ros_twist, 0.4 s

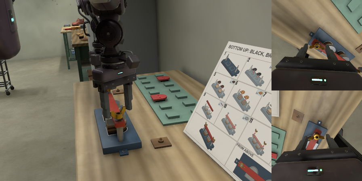R 377 -208 118, 0 0 -100, -91 -42 0, 65. L 397 42 119, 0 0 -100, 46 -89 0, 62. Base. Camera 236 -891 398, 26 91 -31, 95 -30 -7

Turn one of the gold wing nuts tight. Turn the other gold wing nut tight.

right_twist: {linear: {x: -0.005, y: 0.038, z: 0.003}, angular: {x: 0.00, y: 0.00, z: 0.00}}
right_gripper: {position: 0.066}
left_twist: {linear: {x: -0.040, y: -0.006, z: 0.005}, angular: {x: 0.00, y: 0.00, z: 0.00}}
left_gripper: {position: 0.066}
cmd_vel: {linear: {x: 0.000, y: 0.000}, angular: {z: 0.000}}
